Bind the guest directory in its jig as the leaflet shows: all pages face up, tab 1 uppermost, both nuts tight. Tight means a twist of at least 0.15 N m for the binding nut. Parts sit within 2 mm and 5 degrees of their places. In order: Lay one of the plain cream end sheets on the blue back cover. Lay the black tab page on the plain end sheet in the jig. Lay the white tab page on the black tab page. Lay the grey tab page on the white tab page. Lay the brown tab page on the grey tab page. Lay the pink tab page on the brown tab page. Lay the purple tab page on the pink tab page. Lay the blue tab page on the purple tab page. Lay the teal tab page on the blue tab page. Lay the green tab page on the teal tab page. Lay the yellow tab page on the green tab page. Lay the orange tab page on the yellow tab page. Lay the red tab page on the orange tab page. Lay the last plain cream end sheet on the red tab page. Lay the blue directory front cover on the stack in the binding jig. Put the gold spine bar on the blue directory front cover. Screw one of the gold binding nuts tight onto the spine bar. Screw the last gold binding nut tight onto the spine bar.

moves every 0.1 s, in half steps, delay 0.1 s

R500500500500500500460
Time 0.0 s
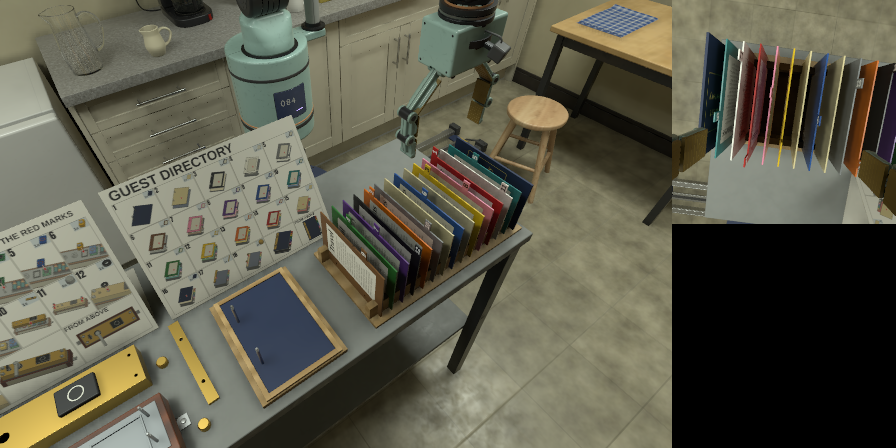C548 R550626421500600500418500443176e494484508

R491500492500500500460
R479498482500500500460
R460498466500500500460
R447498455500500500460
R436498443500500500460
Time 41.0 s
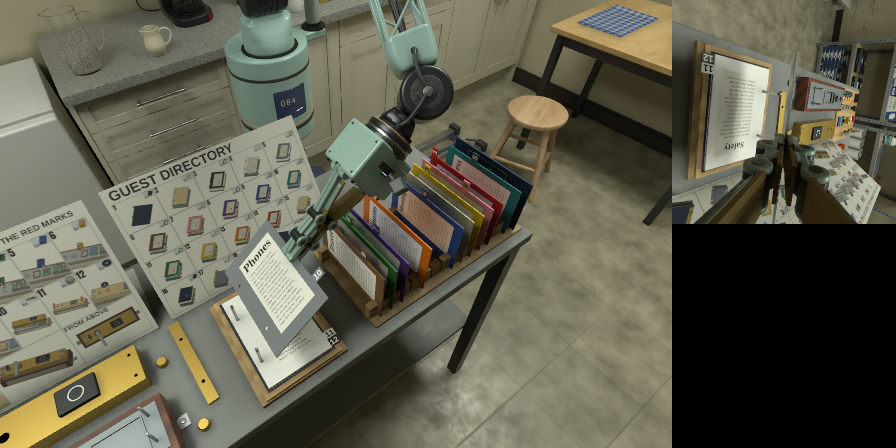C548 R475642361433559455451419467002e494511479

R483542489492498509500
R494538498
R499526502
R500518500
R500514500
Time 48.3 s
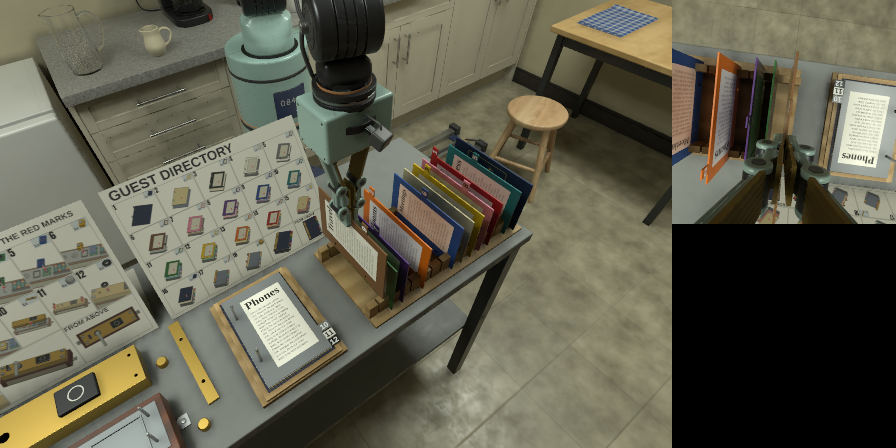C548 R500635378500600499417500444002e470498481

hold
R500500500
hold
hold
R494498495498500506500
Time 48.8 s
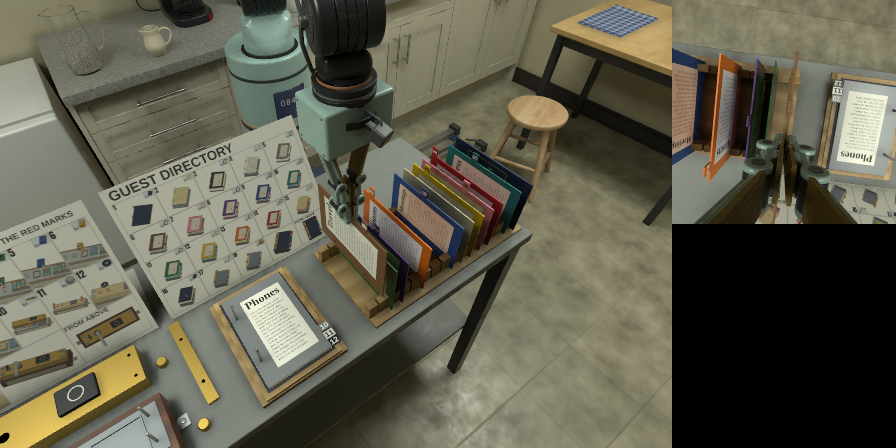C548 R500633378500600500417500444002e470498481

R485496490492500512500
R478494486487500518500
R473494482482500524500
R470496480481500529500
R467500477478500532500
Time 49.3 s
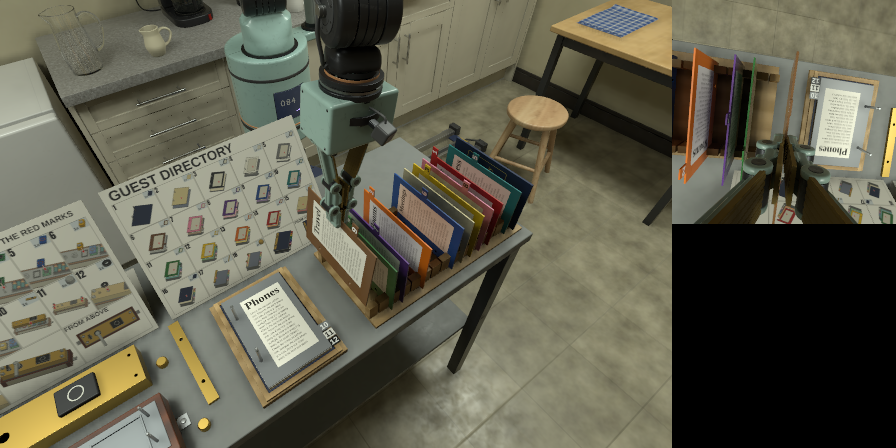C548 R494632375487599491419484444002e472497483

R470504477477500533500
R471510478477500533500
R471514478479500534500
R470518480479500534500
R471520478477500533500
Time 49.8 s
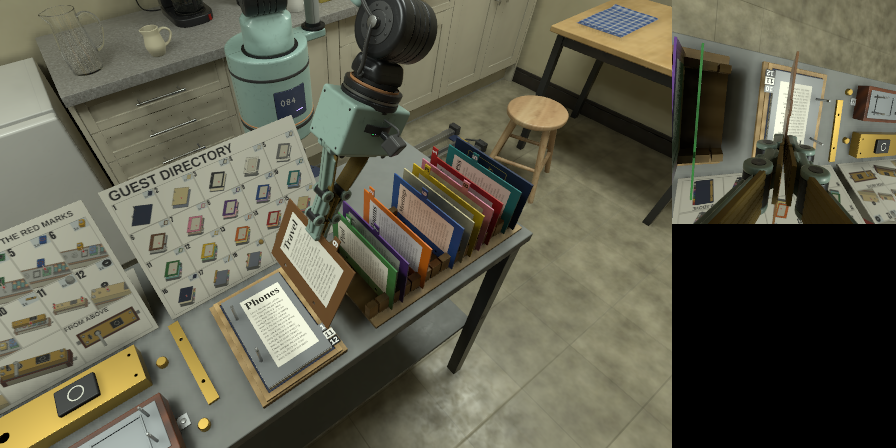C548 R486634369461588474427453450002e480498485

R471524478478500532500
R468528476478500532500
R465530476477498533500
R467530477478498532500
R470530477480500530500
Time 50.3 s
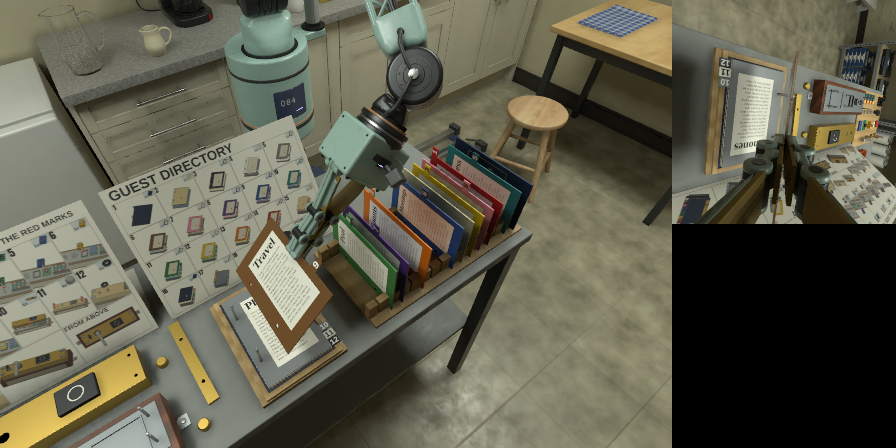C548 R478640363441571460442429460002e489507481

R474530481483500523500
R480532486487500518500
R490532494
R497536497496498505500
R500526500
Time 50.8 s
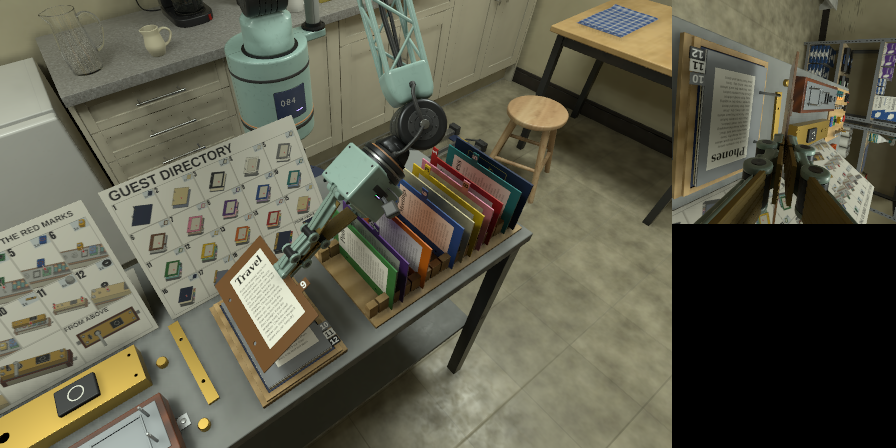C548 R472649359430554453456416470002e495519474

R500518500
R500512500
R500510500
R500510500
R500508500500500500524
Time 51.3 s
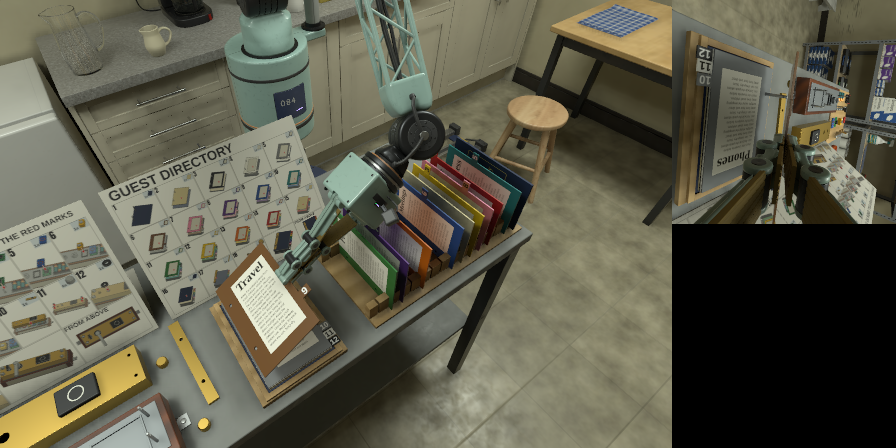C548 R472653358430553452456415470002e496522472

hold
hold
hold
R500500500501500498500
R499508502505500494500
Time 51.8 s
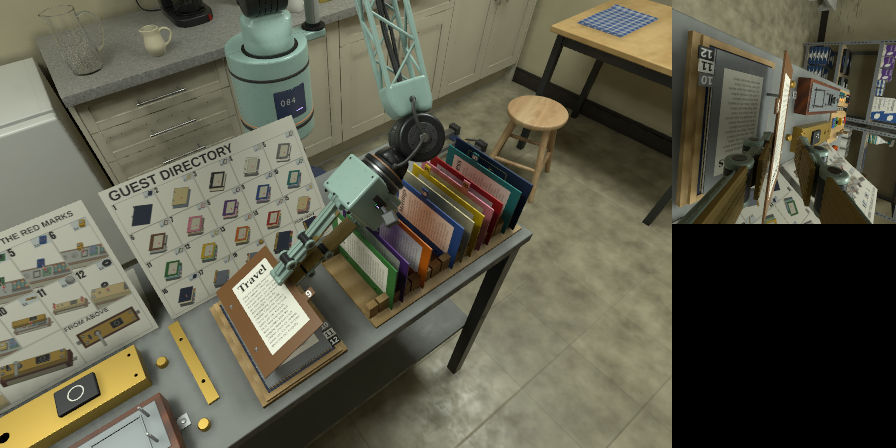C548 R472654358430553452456415470030e497523471

R500514503508500488500
R500518500509500486500
R502518501510500485500
R500520500511500483500
R498520499513500482500
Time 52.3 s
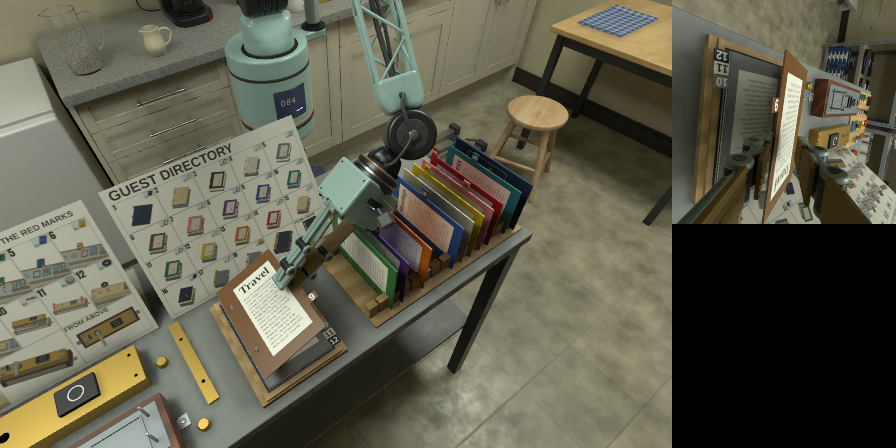C548 R472658359436563456448422464030e493521471

R498526499514500480500
R498530499512500479500
R497530497514500478500
R497530497514500478500
R497528497512498479500
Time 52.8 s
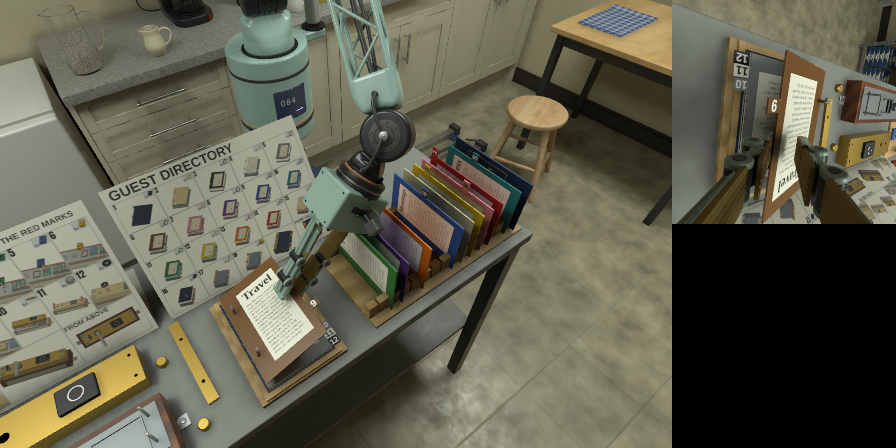C548 R472666358447577465436437457030e486520469

R497526500512498479500
R500526503513500482500
R503526503510500485500
R507522504510500485500
R510514506509500484500
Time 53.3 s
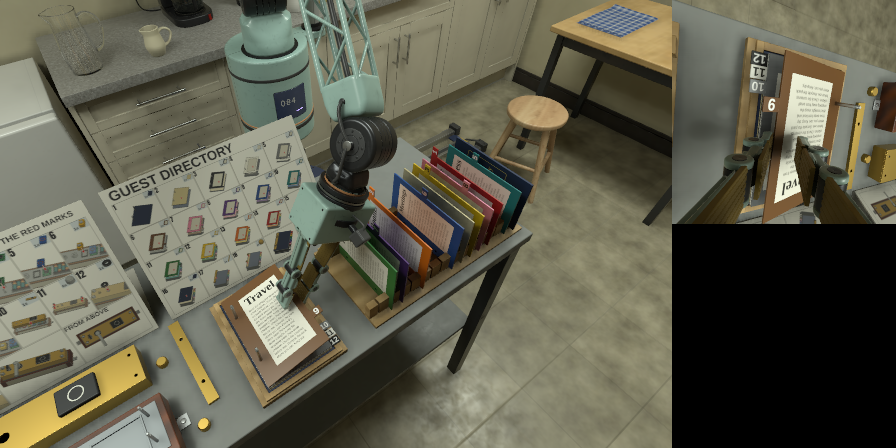C548 R472673359460587473428452451030e479520466

R515508510509500484500
R515504513509498486500
R511500509
hold
hold
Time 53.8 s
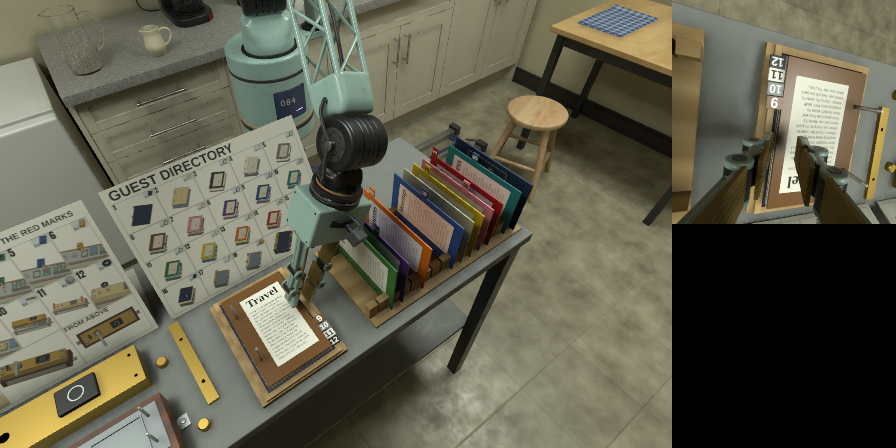C548 R475674361468592478424462447030e476520466

hold
R502480501504502493500
R506458502509502486480
R514430509514500480500
R525416516517498477500
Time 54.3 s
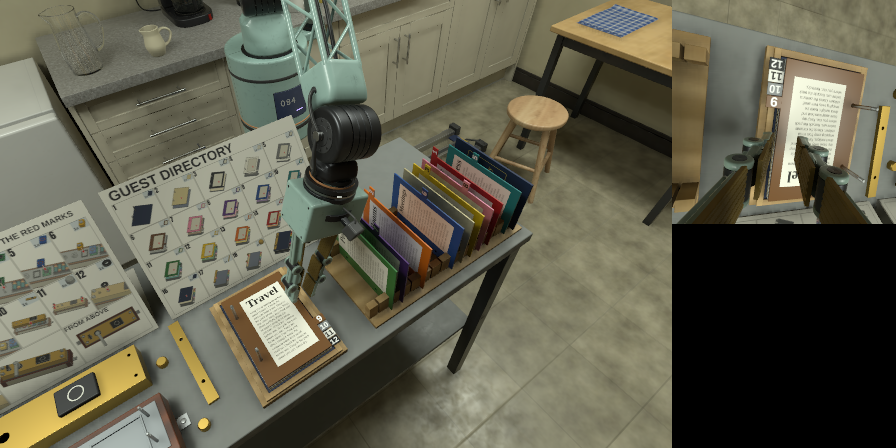C548 R476668362474595482421468447030e474517466

R536408528518500476500
R548408536517500477500
R554412541515500479500
R560416543515500479500
R571432549514500483500
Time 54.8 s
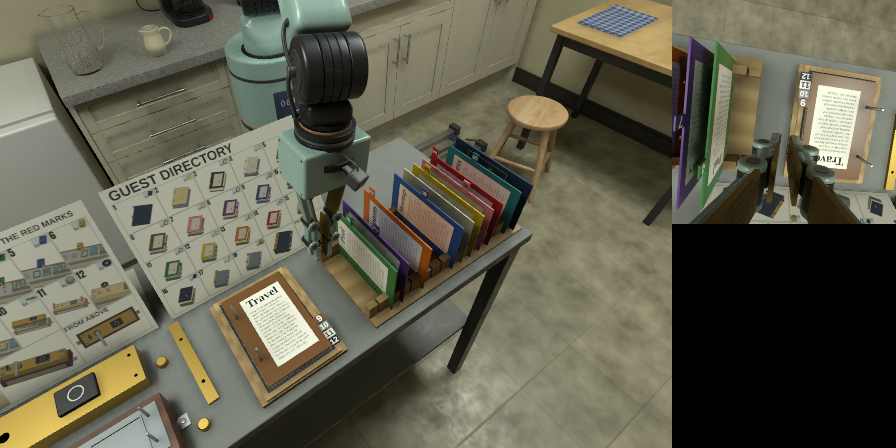C548 R488645370492599494418490444010e468505475

R581454556510500488500
R589474562508500494500
R590490563
R593500563
R593500563503500497500
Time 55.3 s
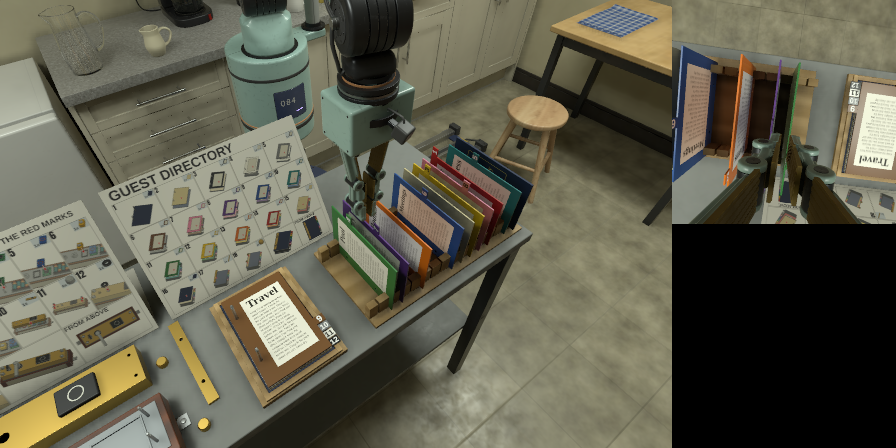C548 R510636385499600499418498443010e475497484

R593498563
R592500562
R590498563
R590498563
R592500562
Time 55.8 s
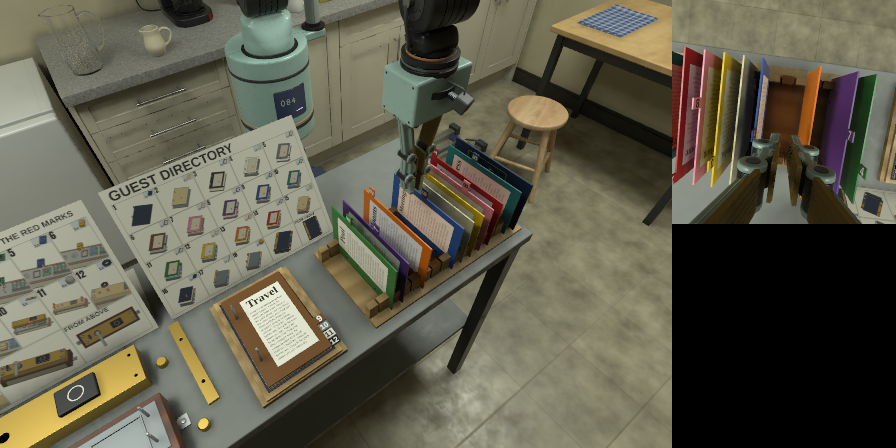C548 R535636402499600499417499444010e488493494

R590502563
R589502562
R584504558
R559526539
R530548520
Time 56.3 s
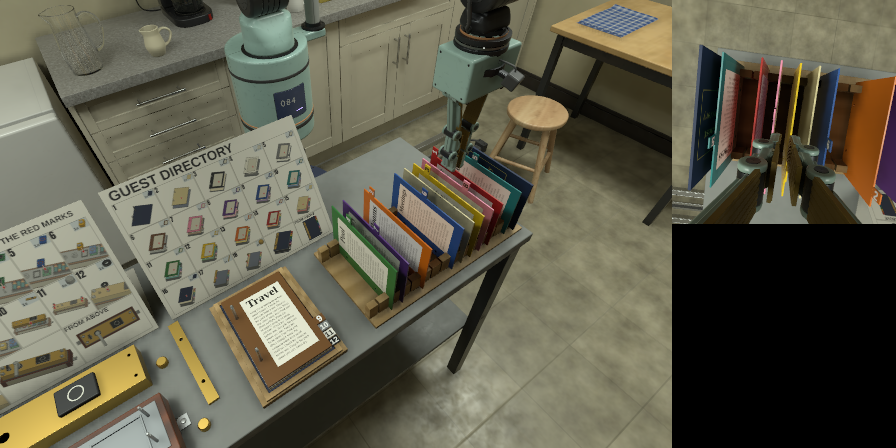C548 R557636417499600499418499443010e500492502

R509560505
R500554500
R498546499
R498538499
R500522500
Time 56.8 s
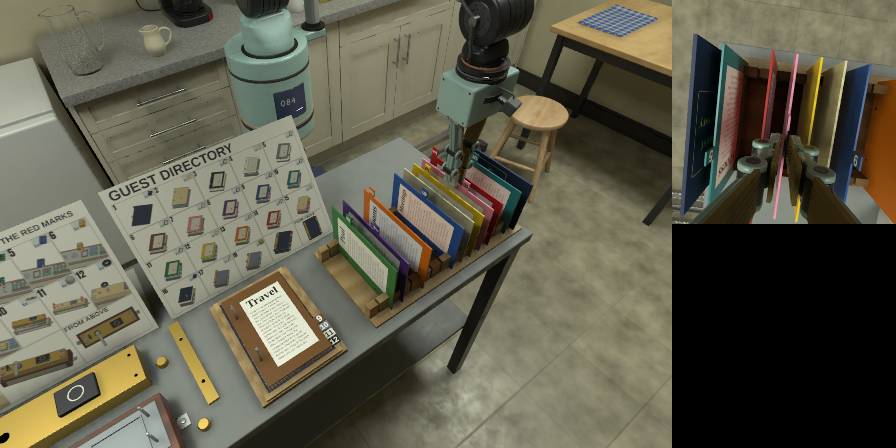C548 R560650420500600500418500443010e505497499

hold
hold
R500498500500500500490
hold
hold
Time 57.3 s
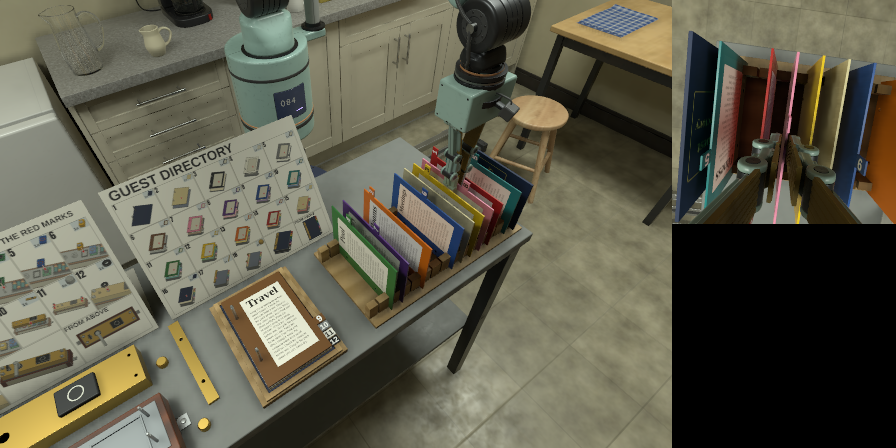C548 R561652420500600500418500443010e506498498

hold
hold
hold
R500498500
R500480500
R500458500
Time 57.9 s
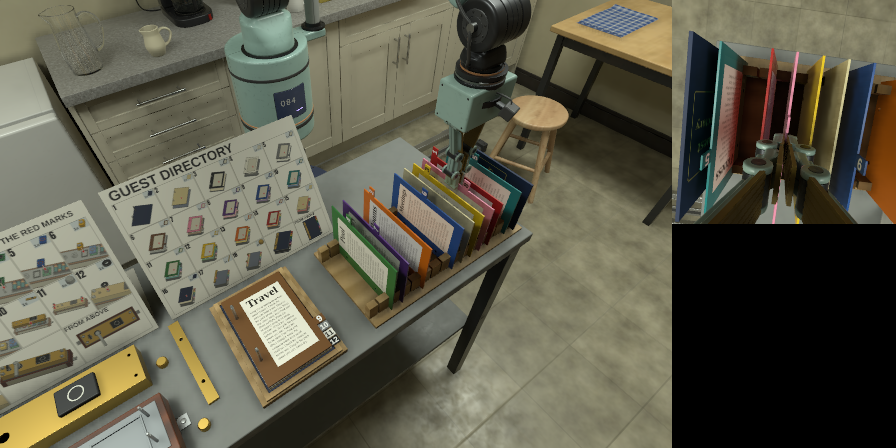C548 R561652420500600500418500443002e506498498

R499430502
R500414500
R500402500
R500398500
R500400500
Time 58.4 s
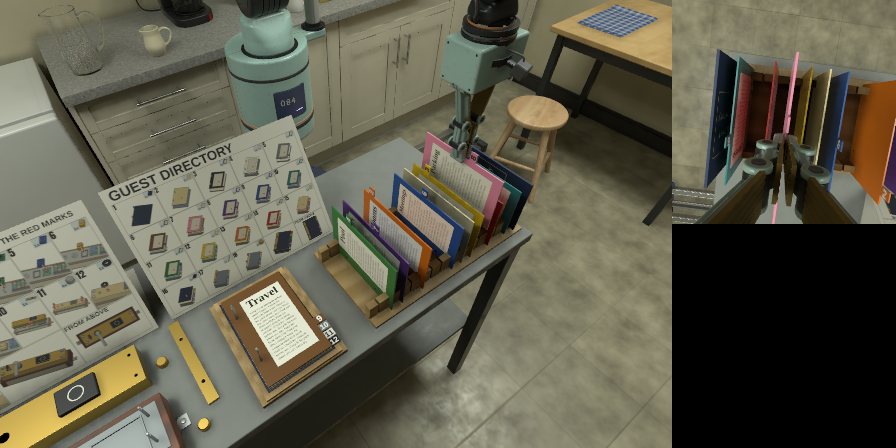C548 R560633420501600499418500443002e501490505

R500404500
R501424498
R500444500
R501472498
hold
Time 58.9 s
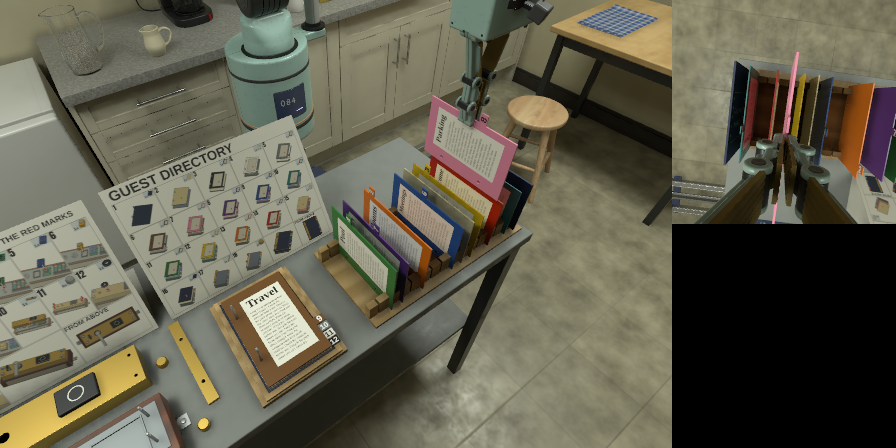C548 R560611420500600500418500443002e497484511

hold
hold
R485498490497500503500
R470500480495500506500
R453502468492500512500
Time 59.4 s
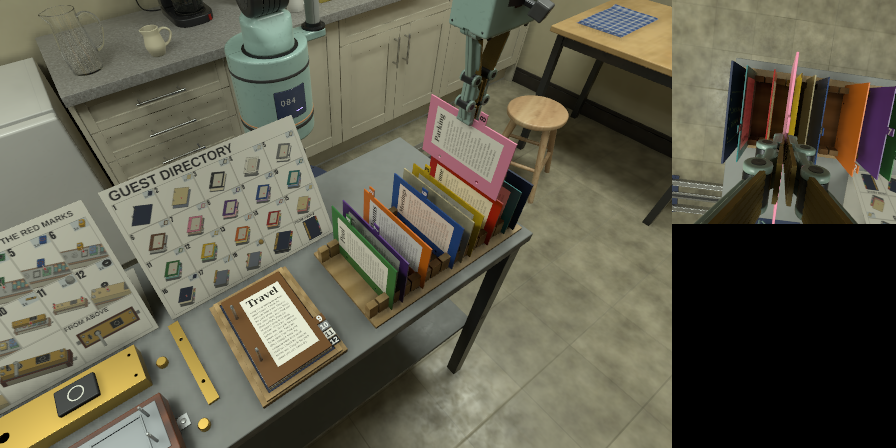C548 R559610418499600499418498443002e497484510

R443504462490500515500
R435504456487500518500
R431504452486500520500
R430506449486500520500
R429508451486500520500
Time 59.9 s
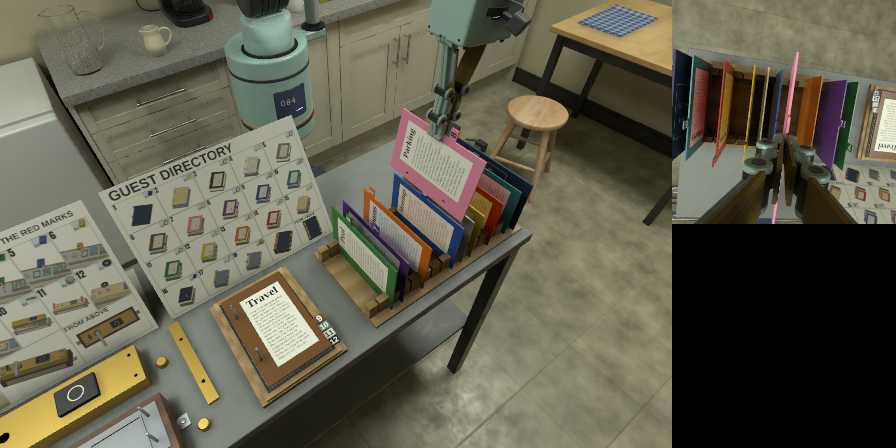C548 R542611407486598490419483444002e494484508

R429508451485500521500
R429508451485500521500
R429510451485500521500
R428512449485500521500
R428512449485500521500
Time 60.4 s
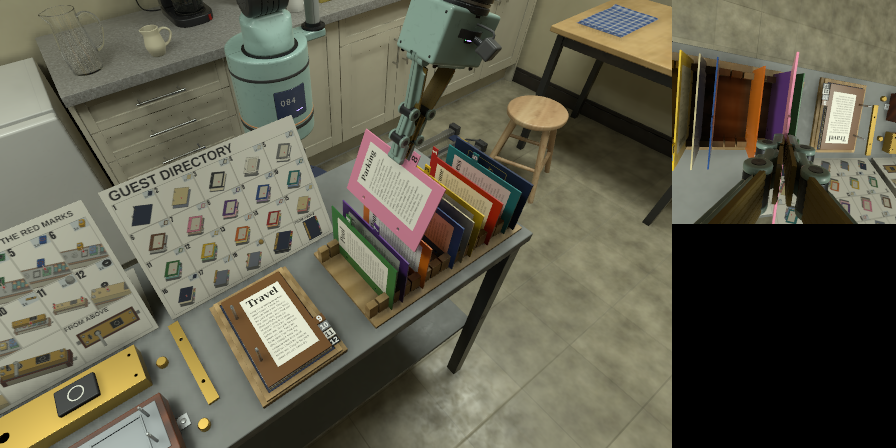C548 R525613395471594481422466447002e493486504

R429512451486500520500
R428516449485500521500
R428520449485500521500
R429530451483500523500
R432538453483498523500
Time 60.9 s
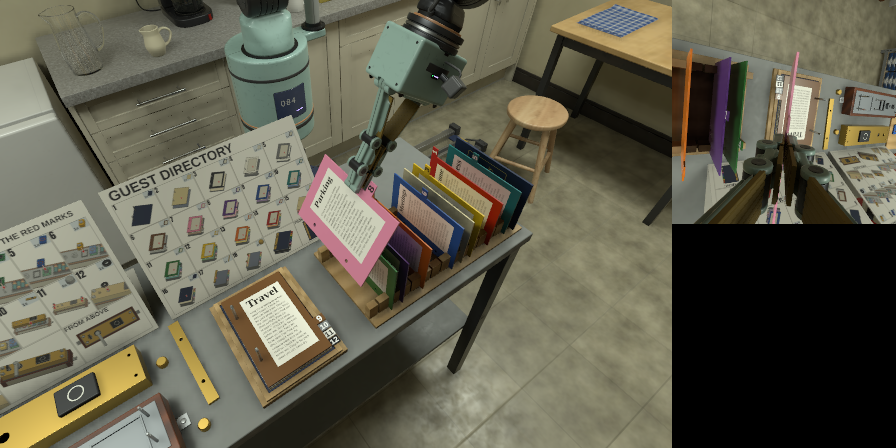C548 R503618380455584470431446453002e491491498

R435550453483498523500
R434558454482500524500
R434564454482500524500
R437564454482498524500
R438566455482498524500
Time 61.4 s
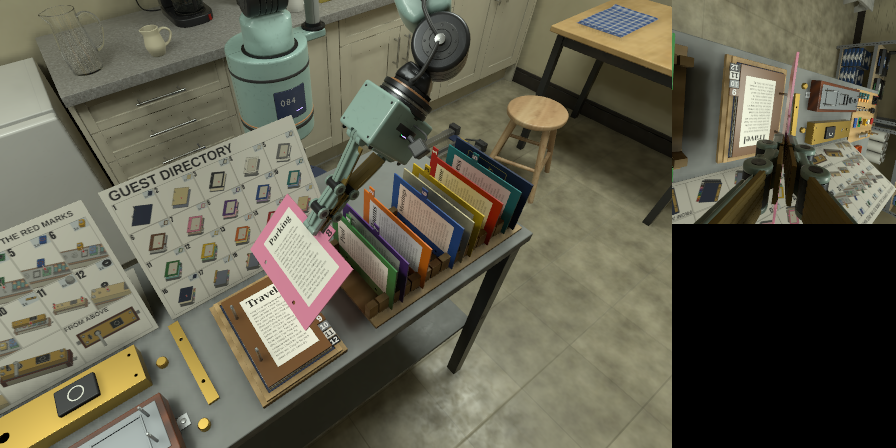C548 R485632368439569460443427462002e493501487

R441564458483498523500
R453556466487498518500
R465548476491498514500
R483542489
R495538496
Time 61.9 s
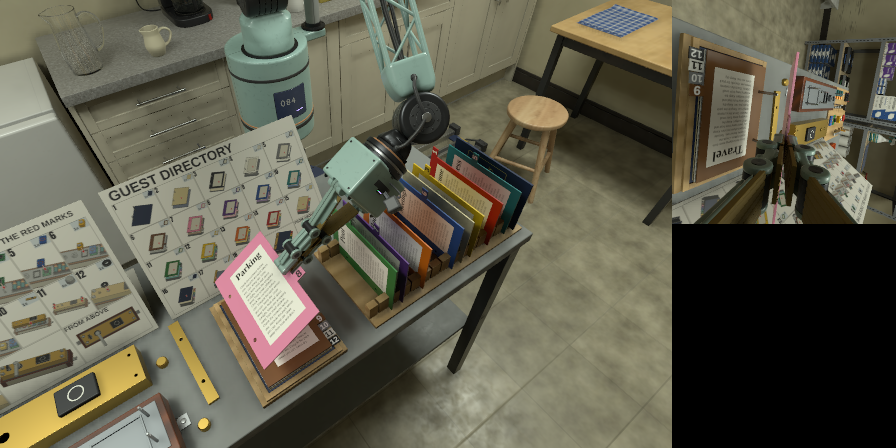C548 R472647359430554453456416469002e495517475

R500528500
R502518501
R500512500
R500510500
R500510500
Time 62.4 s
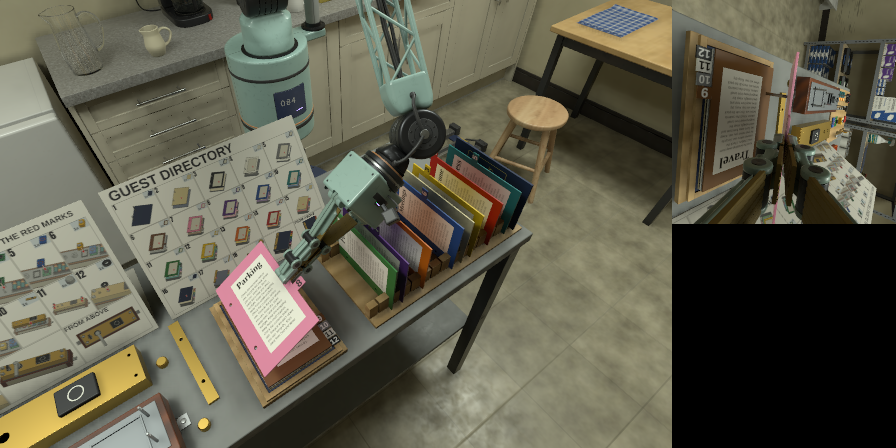C548 R472653358430553452456415470002e496522472

R502506501500500500524
R502502501
hold
hold
hold
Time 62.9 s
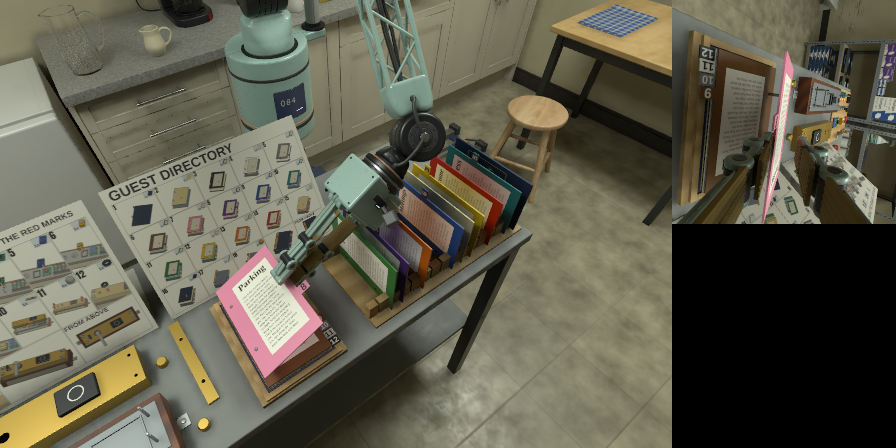C548 R472654359430553452456415470030e497523471

hold
R498502499
R500508500502500494500
R500514500506500490500
R499516502509500486500
R502520501510500485500
R500520500511500483500
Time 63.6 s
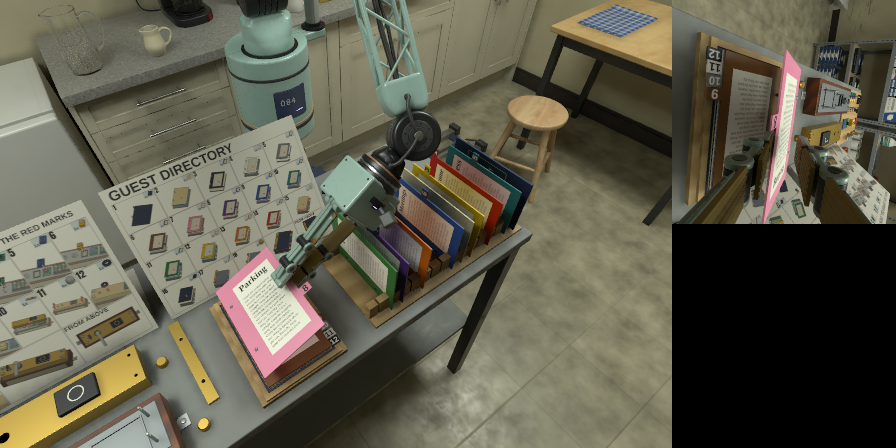C548 R472657359433559454451419467030e494522471

R498522499513500482500
R497524497512500479500
R498526499514500478500
R496528499515498479500
R496528499515498479500
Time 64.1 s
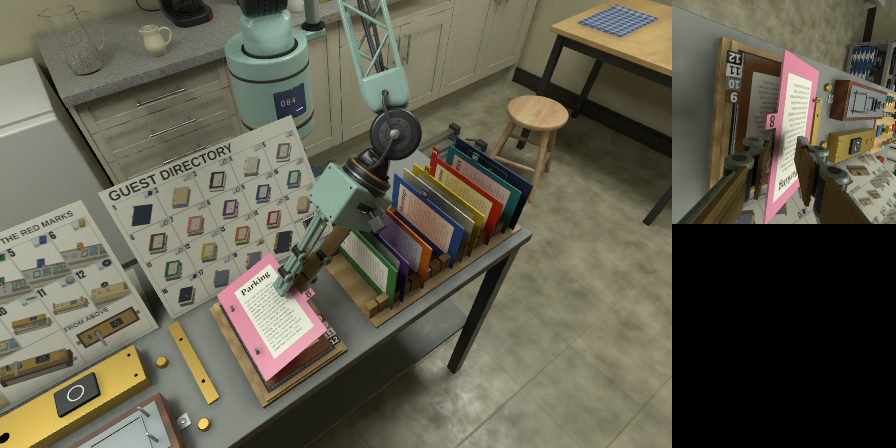C548 R472663358443573462439432459030e488520470

R498526499512500479500
R500524500512500479500
R502526501511500481500
R502524501510500482500
R506522505510500485500
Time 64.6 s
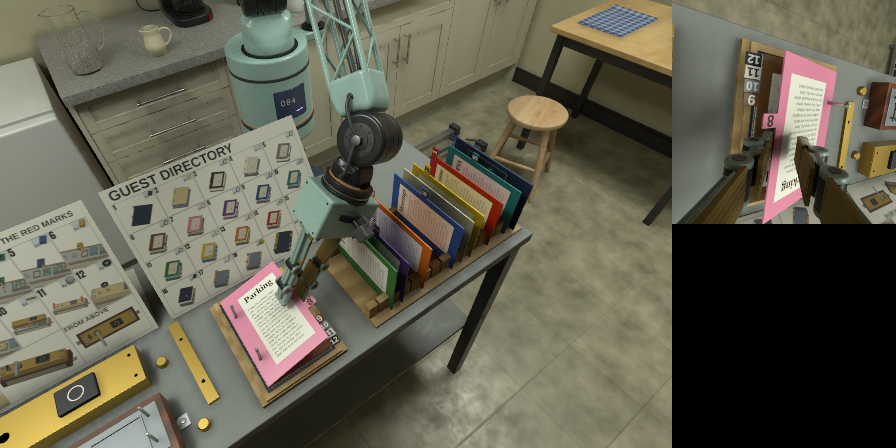C548 R472670358457585471430448452030e480520467

R512516508510498485500
R515510510509500486500
R514504512509500486500
R511502509
hold
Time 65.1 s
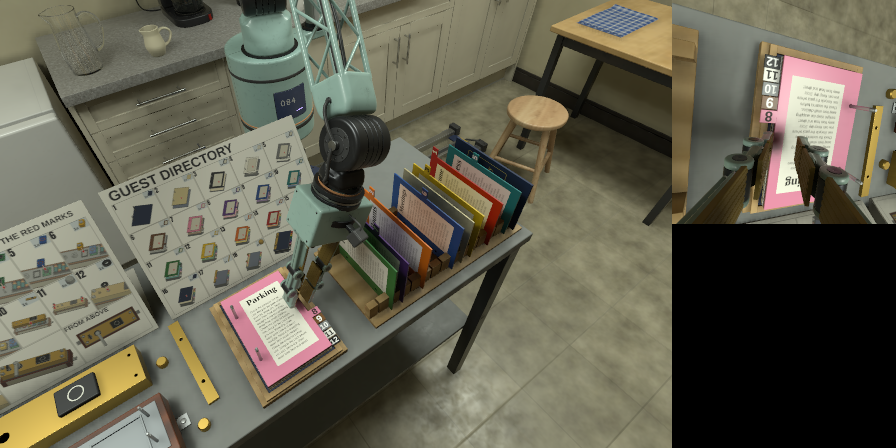C548 R475673360467592478424461448030e476520466

hold
hold
R502480501504500493500
R505456504509500486480
R512428510514500480500
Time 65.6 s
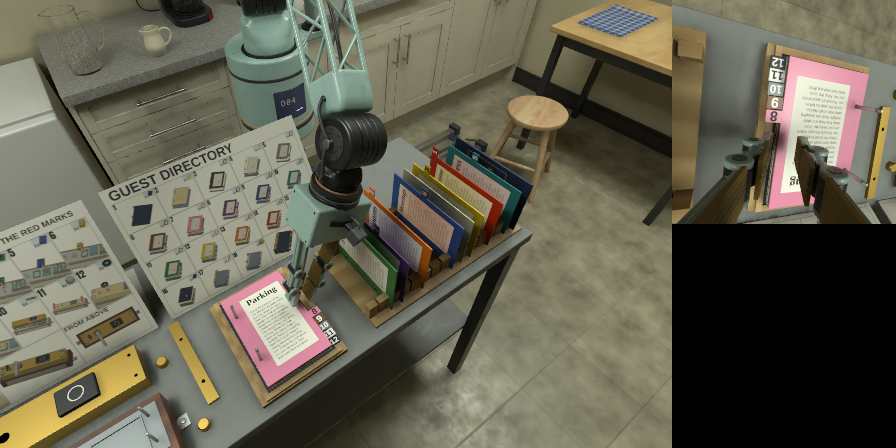C548 R476672361470593480423464447030e475519466

R524416518515500476500
R535410533518500476500
R545408543517500477500
R554414548515500479500
R557418553515500479500
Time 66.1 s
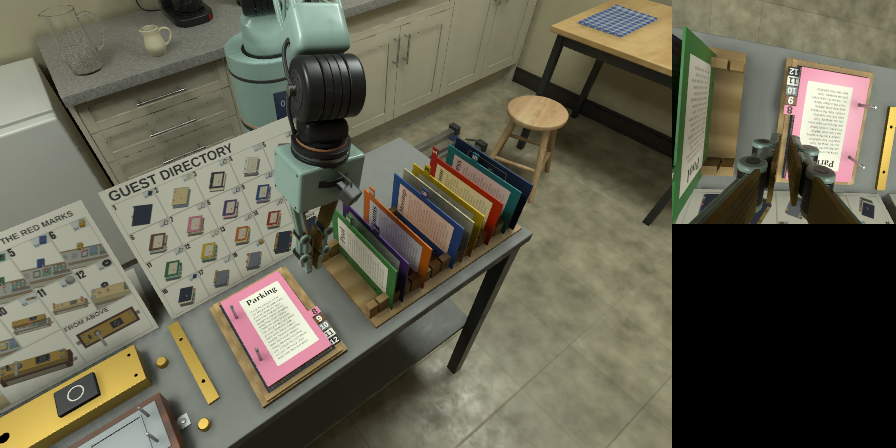C548 R483651367488599491419485444010e468506473

R567436554514500483500
R579458559512500489500
R588480564508500494500
R585496561
R560524540
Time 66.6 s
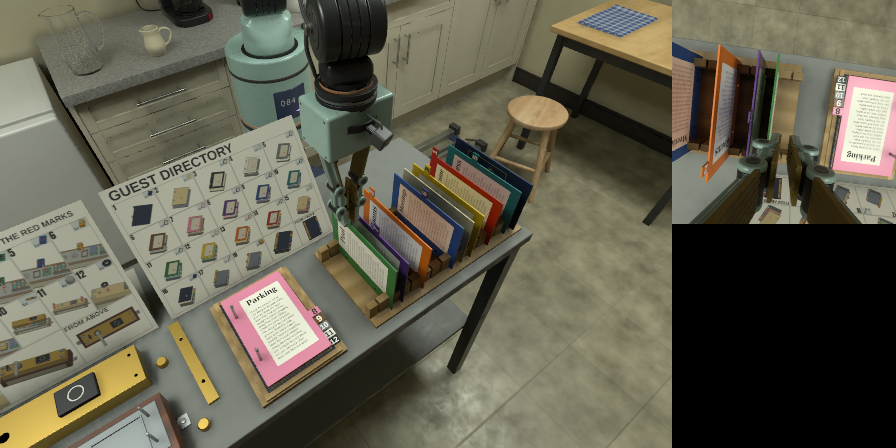C548 R502636383499600498418498443010e472496484

R532548522
R509560508
R502556504
R501546498
R500536500
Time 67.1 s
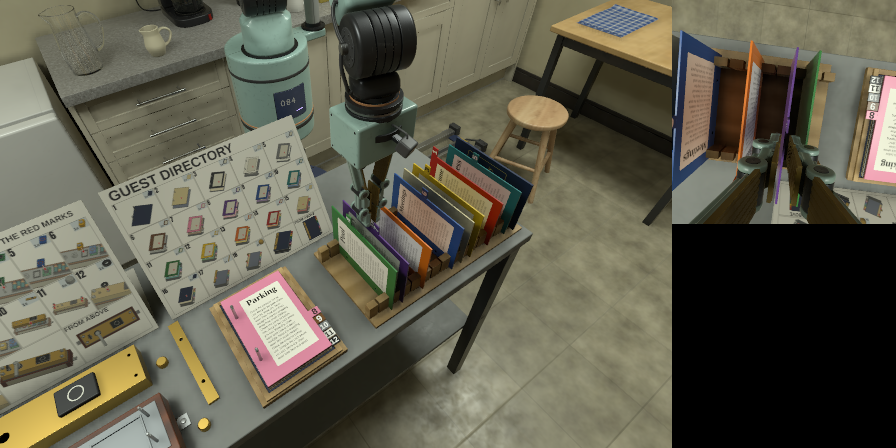C548 R510647389499600500418499443010e477499483

R500522500
hold
hold
hold
R500500500500500500490
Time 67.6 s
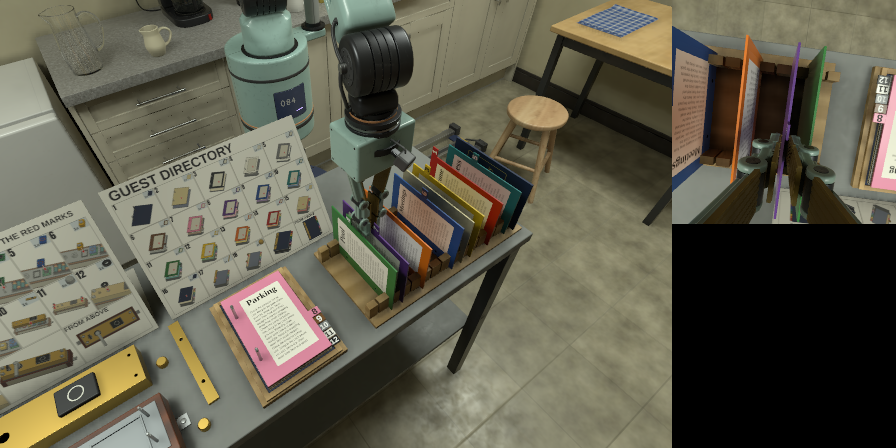C548 R510652388500600500418500443010e478502481

hold
hold
hold
hold
hold
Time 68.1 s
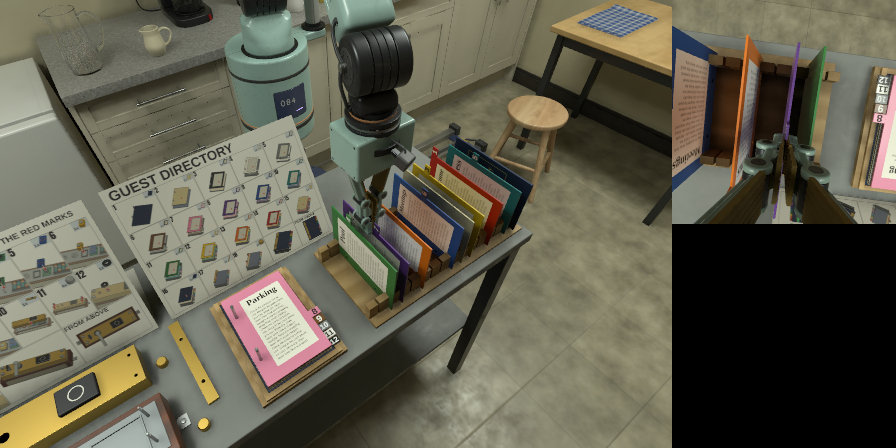C548 R510652388500600500418500443002e478502481

R500496500
R500480500
R500458500
R499430502
R500414500
R500400500
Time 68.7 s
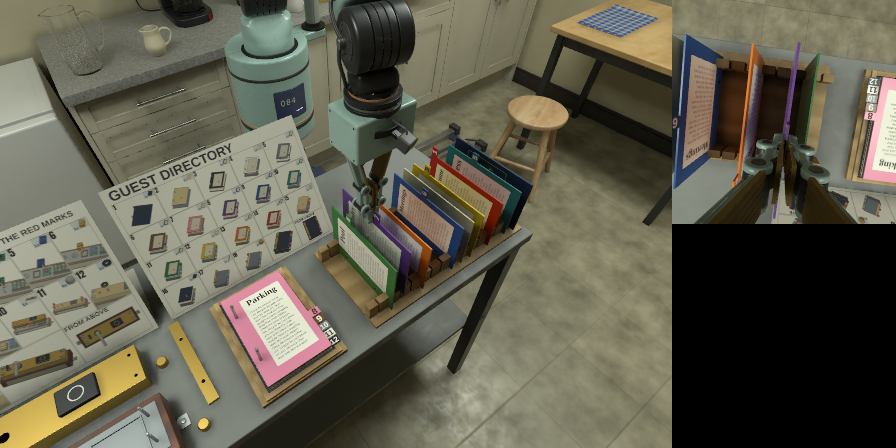C548 R510642389500600499418500443002e477498484

R500398500
R500400500
R500406500
R501422498
R500444500
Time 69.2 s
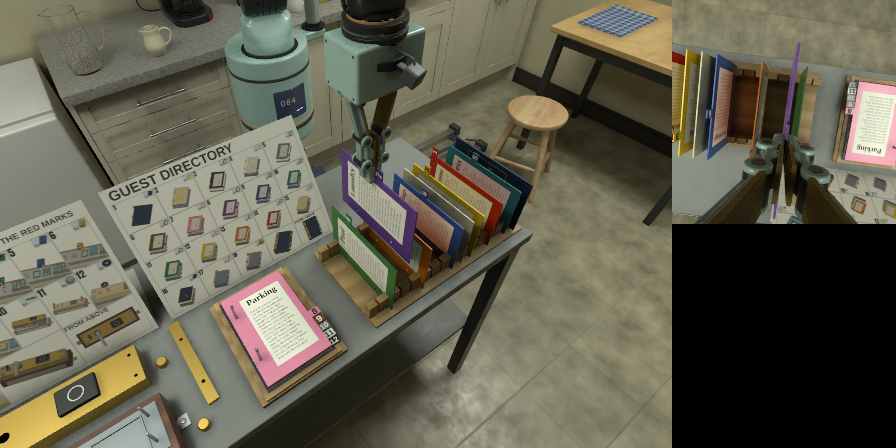C548 R510615389500600499418500443002e474488493

R501472498
hold
hold
hold
R490500494496500505500
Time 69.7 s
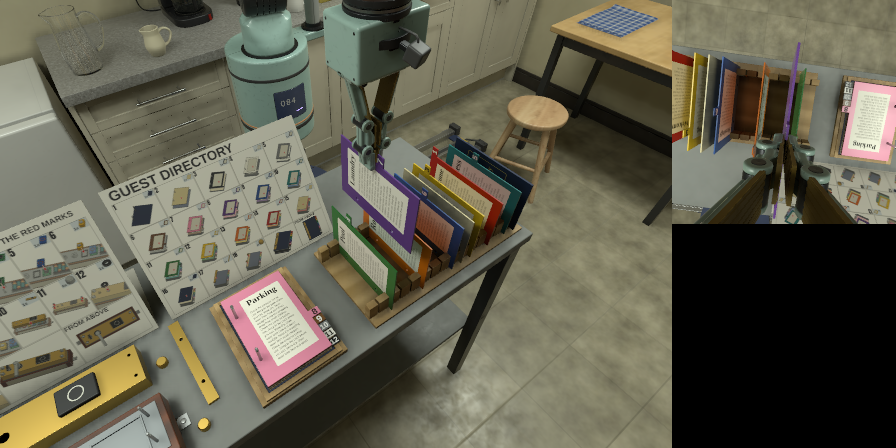C548 R510610388500600500418500443002e473487494

R478502486491500511500
R467506477487500518500
R461508472485500524500
R455512467481500529500
R450516466478500532500
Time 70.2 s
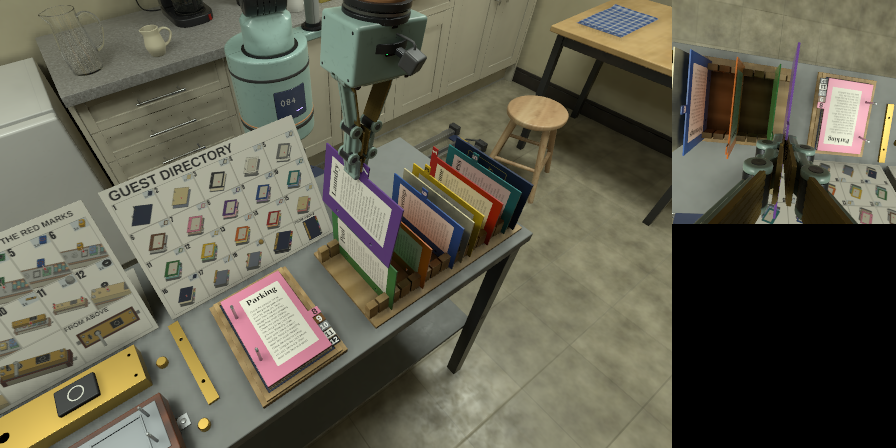C548 R504611384489599493418487444002e474487494

R449524465477500533500
R452532464476500535500
R455540467476500535500
R455548470476500535500
R455556470477498533500
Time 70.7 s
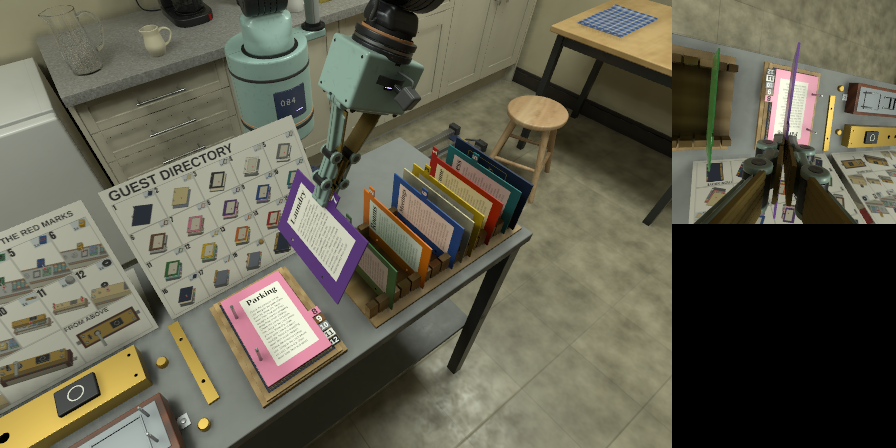C548 R491618375463590475426456450002e481490493

R456562468477498533500
R456564468477498533500
R455566467477500533500
R456566468477500530500
R461562469480498527500
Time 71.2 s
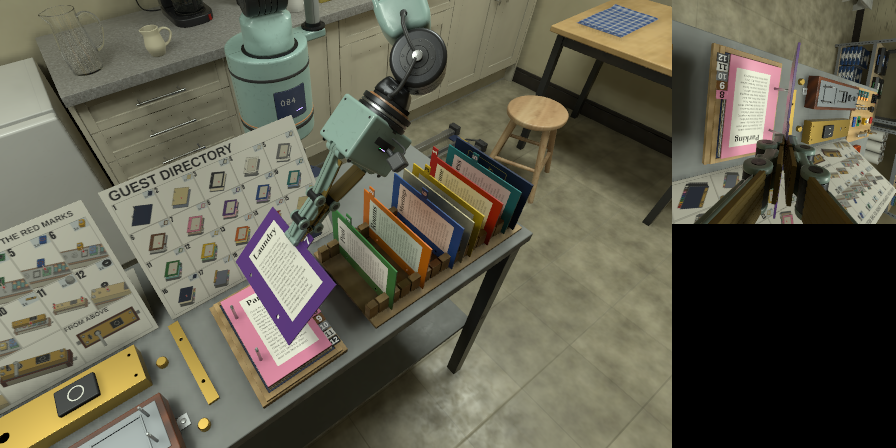C548 R477636365438567459444426462002e489503484

R467554477483498523500
R477548483489498517500
R488542492
R496538499
R499526502
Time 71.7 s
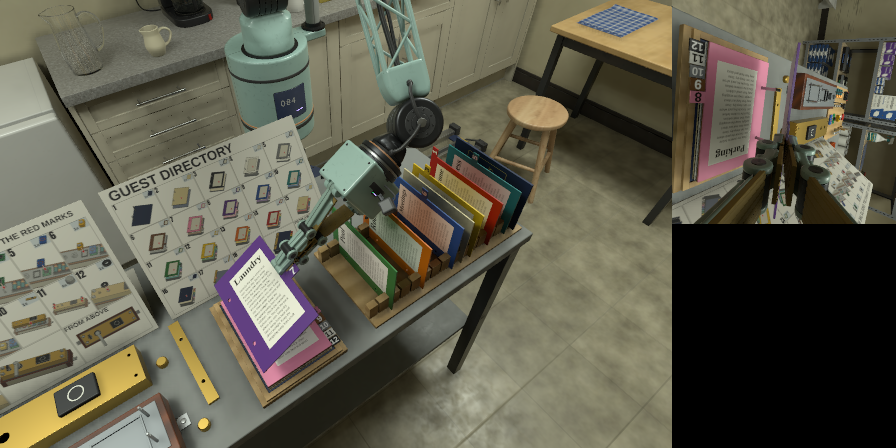C548 R471648361430553453456415470002e495518474

R502516501
R502512501
R500512500
R500512500
R500508500500500500524
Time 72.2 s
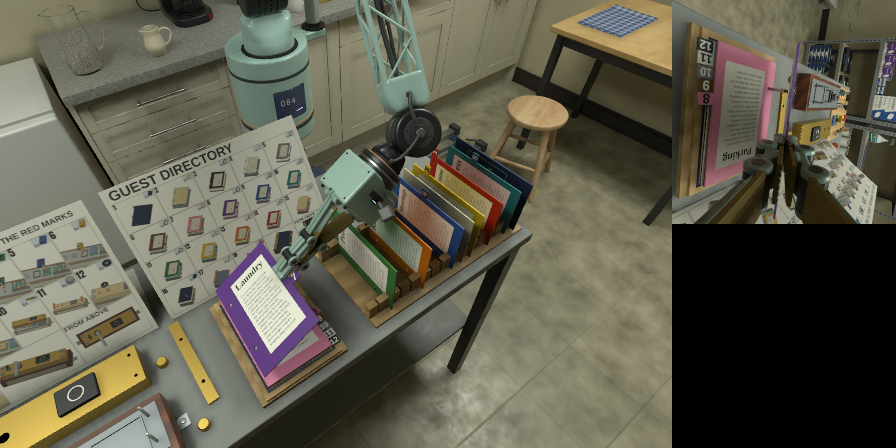C548 R470653361430553452456415470002e496521473

hold
hold
hold
hold
hold
